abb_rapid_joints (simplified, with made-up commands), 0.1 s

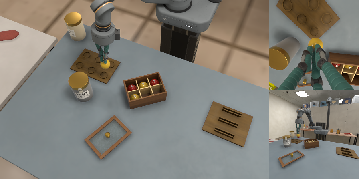R joints 70 -69 30 78 -26 76 -107, 558 -174 157, 12 -7 -99, -99 6 -13, 9. Torso joints 919. Base. Camera 1156 337 1142, -44 -27 -86, -44 90 -5
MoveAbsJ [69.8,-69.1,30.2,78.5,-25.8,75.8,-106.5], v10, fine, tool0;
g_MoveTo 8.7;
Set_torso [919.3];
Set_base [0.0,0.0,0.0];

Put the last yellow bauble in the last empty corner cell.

MoveAbsJ [65.8,-71.9,28.5,79.7,-26.8,77.3,-100.2], v400, fine, tool0;
g_MoveTo 6.2;
